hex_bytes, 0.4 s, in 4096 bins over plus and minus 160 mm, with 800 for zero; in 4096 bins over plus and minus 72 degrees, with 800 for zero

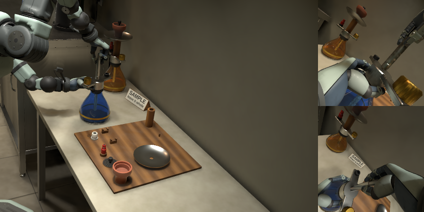R -167 562 1396, 0 100 0, 86 0 52, 9, tips 14 25 104, 20 47 105, 3 47 105, -9 36 47. L -171 678 1397, 92 0 -40, -40 1 -92, 50, tips 13 -7 104, 18 -69 105, 4 -69 105, -11 -67 102. Base. Camera 834, 7 46 88, 99 -15 0

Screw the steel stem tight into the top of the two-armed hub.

7E48087F17FD806CFBFFF7EE7A682480982480F80081E80C8008008008007FF7FC800800800904800800800800800800800800800800800800800800800
